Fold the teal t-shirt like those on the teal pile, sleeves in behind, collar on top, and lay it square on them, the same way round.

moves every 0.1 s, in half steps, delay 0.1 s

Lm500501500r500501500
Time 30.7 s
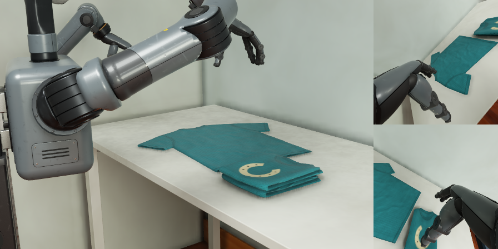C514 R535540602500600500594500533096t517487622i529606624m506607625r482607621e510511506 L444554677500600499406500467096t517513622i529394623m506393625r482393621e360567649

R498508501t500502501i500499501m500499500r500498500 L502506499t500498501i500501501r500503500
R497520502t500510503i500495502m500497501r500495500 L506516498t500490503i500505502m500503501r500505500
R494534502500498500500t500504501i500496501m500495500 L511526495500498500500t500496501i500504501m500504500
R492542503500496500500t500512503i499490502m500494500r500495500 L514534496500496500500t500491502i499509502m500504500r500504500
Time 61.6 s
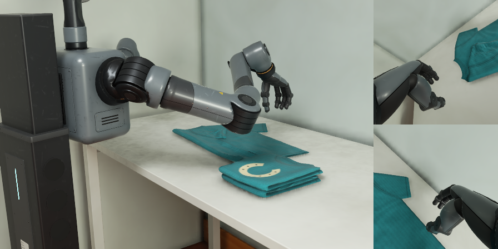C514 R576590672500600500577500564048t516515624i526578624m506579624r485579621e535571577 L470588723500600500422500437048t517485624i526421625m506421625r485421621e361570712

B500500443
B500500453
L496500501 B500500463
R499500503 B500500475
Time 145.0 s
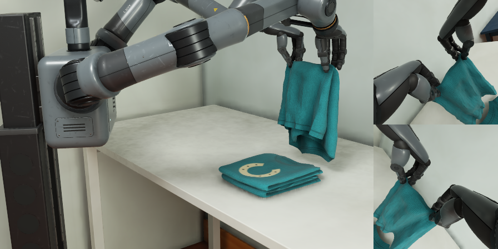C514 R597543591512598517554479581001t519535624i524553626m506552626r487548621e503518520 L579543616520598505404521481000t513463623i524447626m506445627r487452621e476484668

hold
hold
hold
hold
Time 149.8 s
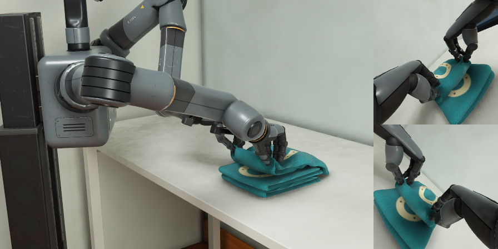C514 R551598560522592532551461576001t519535624i524554626m506553626r487548621e464530476 L532598585538592508410539482000t513463623i524447626m506445627r487452621e487494636

R481518486502498498500 L481520486
R483516488502498498500 L481516486500502498500
R485514487504500498500 L483512488500502496500
R487510491 L487510491e509520491
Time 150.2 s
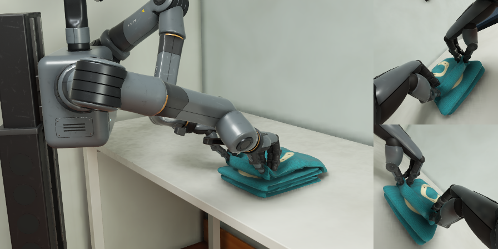C514 R547602557523591534550459576001t519535624i524554626m506553626r487548621e460531474 L528602582540591508411541483000t513463623i524447626m506445627r487452621e488498631

R493506495 L493506495e510516501
hold
R500500500 L500500500500500500500
L498500500
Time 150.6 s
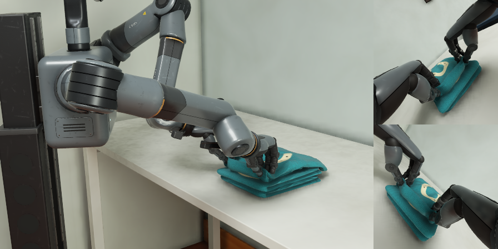C514 R546603556524591535550458575001t519535624i524554626m506553626r487548621e459532474 L527603581541591508411542483000t513463623i524447626m506445627r487452621e490500630

hold
hold
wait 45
R498500498 L498500498
R494502497 L494500497
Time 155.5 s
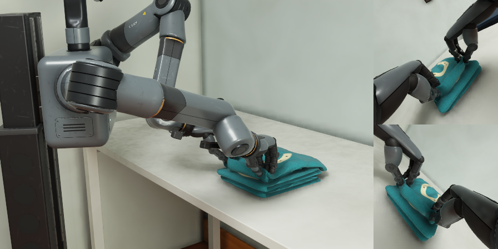C514 R546603556524591535550458575001t519535624i524554626m506553626r487548621e459532474 L527604581541591508411542483000t513463623i524447626m506445627r487452621e490500629

R491502493 L491500495e504508500
R489500493 L489500493e510514503
R489500491 L489502491e513516505
R489500491 L487502491e510516503
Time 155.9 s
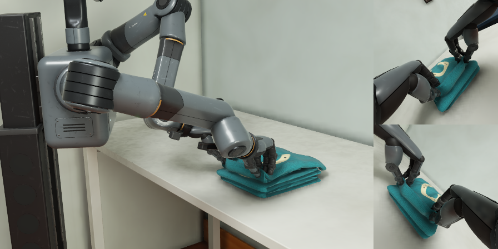C514 R544604554524591535550458575001t519535624i524554626m506553626r487548621e457531473 L525604579541591508411542483000t513463623i524447626m506445627r487452621e491502630

R489502491 L487502491e511518505
R489500493 L489500493e513518507
R489500495 L491500495e513518507
R494500497 L494500497e509514505
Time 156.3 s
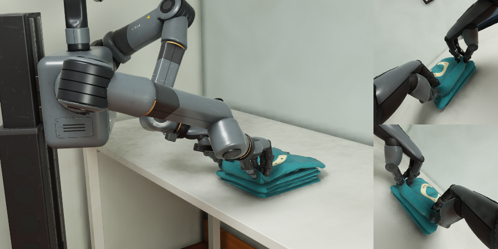C514 R542604553524591535550458575001t519535624i524554626m506553626r487548621e455530473 L523604577541591508411542483000t513463623i524447626m506445627r487452621e493506631

R496502496 Le504510504
hold
hold
hold
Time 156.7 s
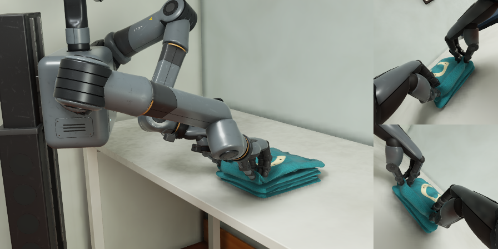C514 R541604552524591535550458575001t519535624i524554626m506553626r487548621e454530473 L522604577541591508411542483000t513463623i524447626m506445627r487452621e494508632

L498500500
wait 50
R500500498498500502500t504539480i498472486m500485492 L498500500500500502500t509462480i498526487
R500500496t502531487i498479491m500490494r500502500 L496500500t507470487i498519492m500513493r500498500
R498500496496500502500t499511496i500498498m500501497r499508500 L494500501498500504500t504490496i500501498m500501496r499492500
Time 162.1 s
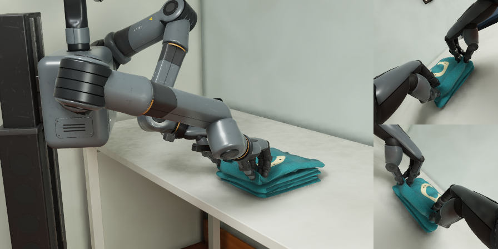C514 R541604552523591534551459576002t519535624i524554626m506553626r487548621e454530473 L522604577541591508411541483000t513463623i524447626m506445627r487452621e494507632

R498500496496500502500t498504500i500501499m500502499 L494500501498500504500t503497500i500499499m500500497r499493500
R498500496496500502500t498497500i501509500m500507499r499508500 L496500500498500504500t503504501i501491500m500495498r499489500
R498500496496500502500t498500500i500502498m500503499 L496500498500500504500t503502500i500498498m500499498r500496500
R498500496496500502500t498494499i501506497m500508498r499508500 L496500498501500506500t502507500i501494498m500493499r499493500
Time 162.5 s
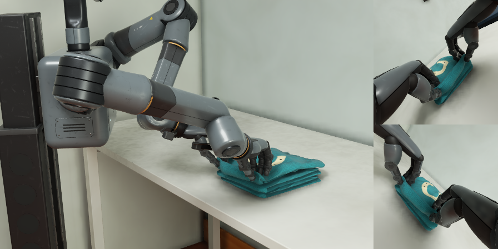C514 R541604551521592532551462577008t517535624i525560626m506558625r487556621e453529473 L521604577538592507410539482008t516465624i525440626m506442625r486442621e495507633

R496500496496500502500t499497500i500500499m500502500r500503500 L496500498499500506500t501502500i500499499m500498500r500499500
R496500498496500502500t500493499i500505500m500505500r499507500 L496500498498500504500t500506500i501495500m500494500r499494500
R496498498496500502500t500492500i501507501m500507501r499509500 L496498498498500504500t499508500i501493501m500492501r499491500
R496496496494500503500 L496496498499500506500
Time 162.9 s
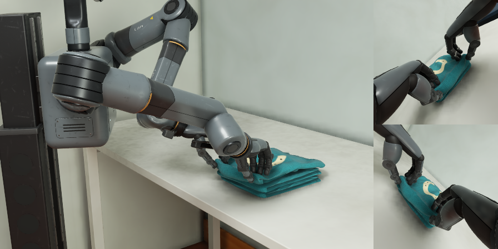C514 R540604550520594529552465578018t516530623i525564624m506564624r486563621e453528473 L520604576535594507408535482017t517470624i525436624m506436624r486437621e495507634

R496494496494500503500t500496500 L496492498499500506500
R496490496496500504500 L496488498499500506500m500499500
R496486496496500504500 L496486496499500506500
R496482498494500503500 L496482496499500506500
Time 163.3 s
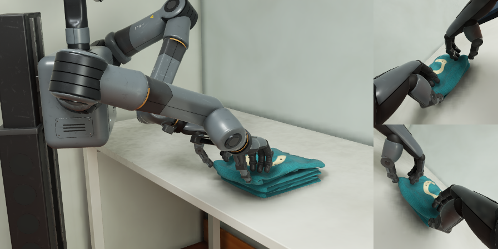C514 R539603549517595526553469579029t516524623i526569625m506569625r485570621e452527473 L519603576530595505407531482029t516476624i526431625m506431625r485430621e495506636

R496480500492500505500 L498480498499500506500
R498478500492500505500 L500478500499500508500
R500476502492500505500 L500476502499500508500
R502472502492500505500 L502472500499500510500
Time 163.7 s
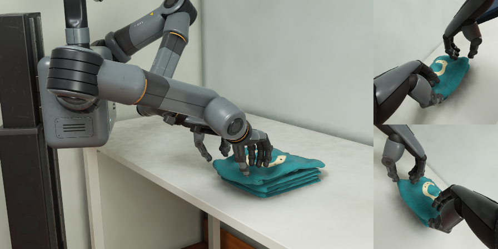C514 R538598549514597521554475580029t516524623i526569625m506569625r485570621e451525473 L518598575525597505405525481029t516476624i526431625m506431625r485430621e495504640

R500468502491500507500 L502468500497500512500e493482527
R500466502489500509500 L502466502497500512500e491480531
R500466502489500507500 L502466502497500512500e493484529
R500476502492500505500 L502478500499500508500
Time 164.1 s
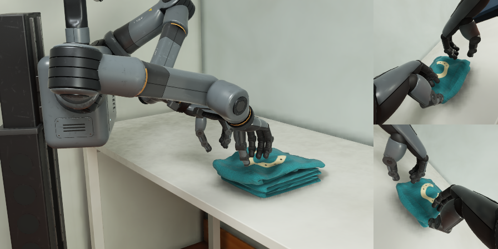C514 R538592549509599514555484582029t516524623i526569625m506569625r485570621e451524473 L518592575516599503403517481029t516476624i526431625m506431625r485430621e493501646

L500490500
hold
L500500500500500500500
R502500500t500497501i500503500m500503500r500502500 Lt500502500i500498500m500498500r500498500
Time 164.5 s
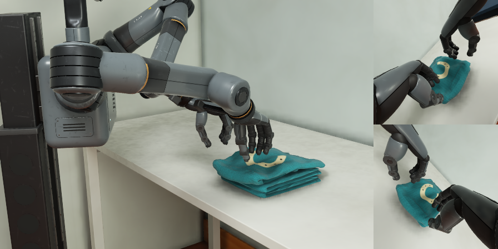C514 R538590549508599511555486582029t516524623i526569625m506569625r485570621e451524474 L518590575514599503403514481029t516476624i526431625m506431625r485430621e493499648

R504498498r500503500 L505498510t500503500i500497500m500497500r500497500
R507494493498500500500r500502500 L510494519500500502500t500502500i500498500m500498500r500499500
R511492491t501496500i500504500m500504500r500504500 L515490529500502502500t500504500i500495500m500496500r500496500
R513490489498500502500t501499500i500501500m500501500r500501500 L517488535500502502500t500502500i500498500m500498500r500499500
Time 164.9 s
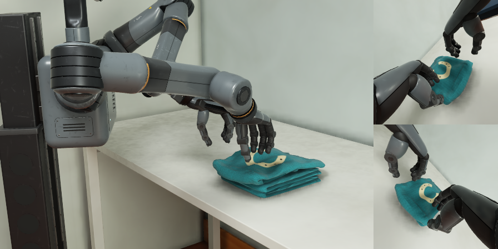C514 R539589547508599511555487582035t516521624i526572625m506572625r485573621e451524474 L520589578513599503403513481034t516478624i526428625m506428625r485428621e493499651

R515490487496502502500t500494500i500505500m500505500r500505500 L520488540498502502500t500506500i501494500m500494500r499494500
R515488485496502502500t500499500i500501500m500501500r500501500 L520488544498502504500t500502500i500499500m500499500r500499500
R518488482496500502500t500493500i501506500m500506500r499506500 L521486548500504504500t501506500i501494500m500494500r499494500e483492556
R520488480496500502500t500499500i500501500m500501500r500501500 L523484550t501502500i500499500m500499500r500499500e479492556
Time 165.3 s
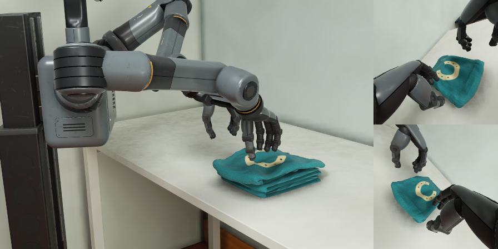C514 R543587544506599509556490582042t517518624i526576625m506576625r485576621e453524474 L524586587511599501402511483043t516482624i526424625m506424625r485424621e491498662

R522488478496502502500t500494500i501506500m500506500r499506500 L523484554500504502500t500507500i501494500m500493500r499493500e476496563
R522486478496502502500t500499500i500501500m500501500r500501500 L524484558500504504500t500502500i500499500m500499500r500498500e472498567
R522486478496502502500t500494500i501506500m500506500r499506500 L524486562500504504500t500506500i501494500m500494500r499494500e470500567
R524486476t500498500i500501500m500501500r500501500 L522486564498506504500t500502500i500498500m500499500r500499500e466504568
